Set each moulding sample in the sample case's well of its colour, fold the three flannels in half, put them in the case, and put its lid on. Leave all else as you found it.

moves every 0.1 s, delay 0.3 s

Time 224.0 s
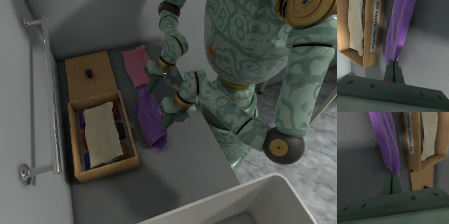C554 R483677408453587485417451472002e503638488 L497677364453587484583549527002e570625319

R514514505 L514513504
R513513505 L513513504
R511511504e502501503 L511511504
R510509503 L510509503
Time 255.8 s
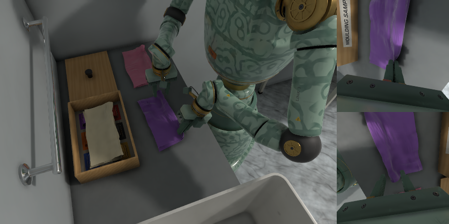C554 R495684409495600498405494469040e509641480 L511691368453587484582550527002e583629322

hold
hold
R500508500
R499515500
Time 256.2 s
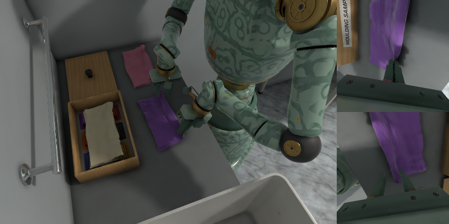C554 R497684409494600498405493468040e511642481 L511691368453587484582550527002e583629322

R499515500
R499512500
R500509500
R501506500
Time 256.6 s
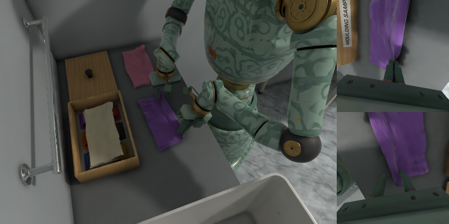C554 R497689409494600498405493468040e511642482 L511691368453587484582550527002e583629322

R501505501
R500505501
R500504500
R500502500
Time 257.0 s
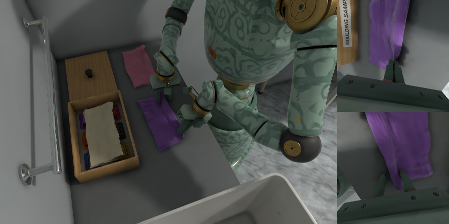C554 R497693409494600498405493468040e511642482 L511691368453587484582550527002e583629322

R500502500
R500503500
R500503500500501501500
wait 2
R499503499500500501493
R498503499
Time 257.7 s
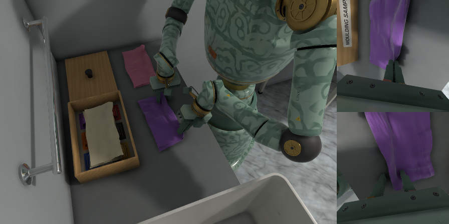C554 R497693409494600498405493468040e511642482 L511691368453587484582550527002e583629322

R496503498499501502492
R494503498499501502492
R493503498499501503500
R493503498499500504492
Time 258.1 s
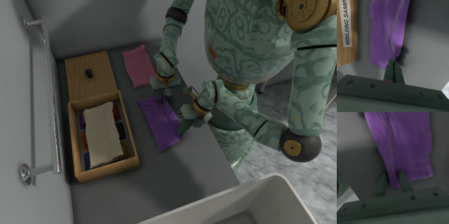C554 R497693409494600498406493468032e511642482 L512691368453587484582550527002e583629322

R493503498499500504500
R493503498498501505492
R492503497498501506500
R493503497498501506495
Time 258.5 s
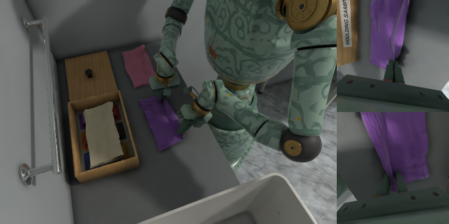C554 R495693409492600497406491468019e510642482 L512691368453587484582550527002e583629322

R494503497
R496503498499501502497
hold
hold
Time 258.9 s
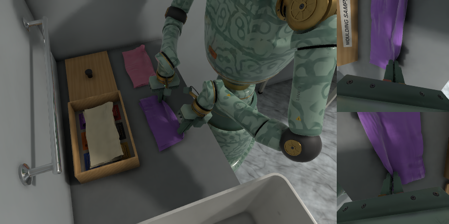C554 R494693408486599495406485468006e510642483 L512691368453587484582550527002e583629322

hold
R497495499499500502497 L498495499501500498500
R496487498499500503500 L495489498501500496500
R498480499499500503500 L493484497501500496500
R499475499499500503500 L493480497501500496500
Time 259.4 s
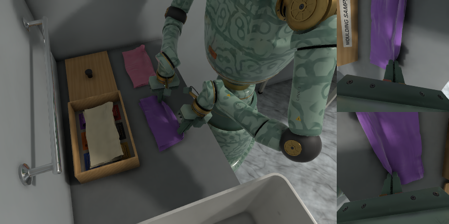C554 R493693408485599495406484469002e510642483 L512691368453587484582550527002e583629322

R497472499499500505500 L491476496501500496500
R494468498498500506500 L488472496501500496500
R490465497498500506500 L485468495501500497500
R487463496498500507500 L483464495501500497500
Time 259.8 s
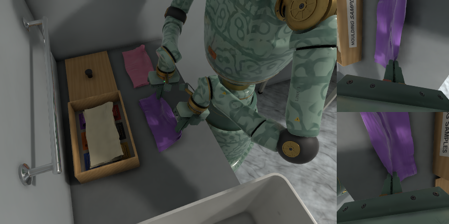C554 R492686407481598493407480469002e510642483 L509684367458590486585545528002e580628320

R485462495498500507500 L481462493
R482461494498501506500 L478461492500500498500
R479462492499501504500e494495479 L476463491
R476465491499500504500e491492479 L475466490
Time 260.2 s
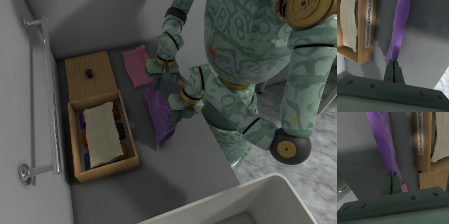C554 R488671406472596490409470470002e510641480 L503670365462592488587540529002e573625318

R474471490499500504500 L473471490
R473476489499500503500 L471475489500500501500
R469482488499500503500 L469482487500499502500
R465487486499500503500 L466487486499500503500
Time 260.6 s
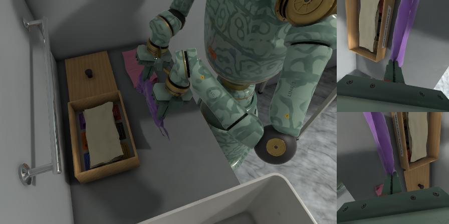C554 R479655403465593488412464471002e508639472 L493654361464593488588538529002e562620317

R459492485499500503500 L460493485499500504500
R454497484498500504500 L455497484499500505500
R452499483498500505500 L452499483498500505500
R452499483498499505500 L452500483498500505500
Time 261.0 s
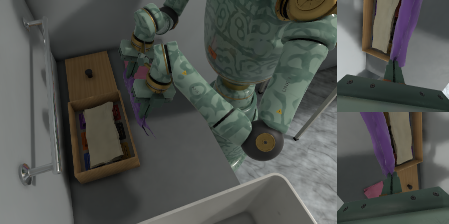C554 R463646396461591488413459471002e496630465 L477646354462591487587540529002e551615318

R456500485497499505500 L457501484498500505500
R460502487497500505500 L461502486498500505500
R464505489498500505500 L465505488499500505500
R466507489499500504500 L468508489499500505500
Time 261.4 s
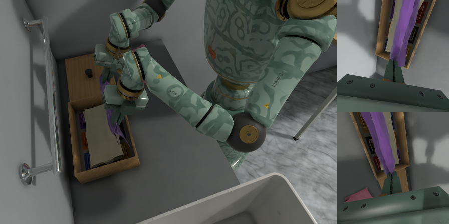C554 R445646390457589486415455472002e487622463 L458645348457589486585545528002e544614322

R471508491499500504500 L472508490499500504500
R476509493 L477509492498500503500
R482509494498499502500 L482509494
R486509496499499502500 L486510495499500502500
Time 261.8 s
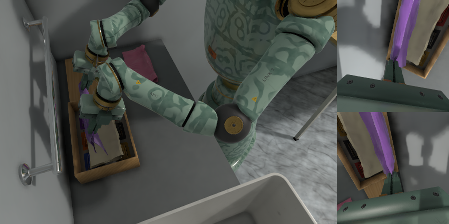C554 R429648384452586485418450473002e482614459 L443647343452586484582550527002e536612327

R488510497499500502500 L488510496
R490511497 L490510497500500502500
R492511498 L493511497
R495510499500500501500 L496511498499500501500
